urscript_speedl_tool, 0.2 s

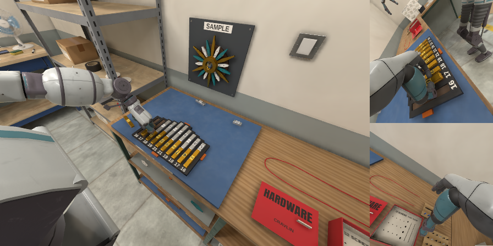R 606 298 10, 0 100 0, 63 0 78, 119, tips 21 -14 152, 30 130 154, 6 130 155. L -201 568 525, 10 99 12, -81 1 59, 5, tips 24 -40 133, 27 -75 136, 9 -55 79. Base. Head 39 44. Camera 618, 0 70 72, 100 0 0

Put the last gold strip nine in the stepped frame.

speedl(in_tool([0.000, 0.000, 0.000, 0.00, 0.00, 0.00]), a=5) # right
rq_move(0) # right
set_thumb([0.000, 0.000, 0.000]) # right
set_index([0.000, 0.000, 0.000]) # right
set_middle([0.000, 0.000, 0.000]) # right
speedl(in_tool([0.003, 0.001, 0.020, 0.00, 0.00, 0.00]), a=5) # left
rq_move(255) # left
set_thumb([0.000, 0.000, 0.000]) # left
set_index([0.000, 0.000, 0.000]) # left
set_middle([0.000, 0.000, 0.000]) # left
set_base([0.000, 0.000, 0.00])
set_head([0.00, 0.00])
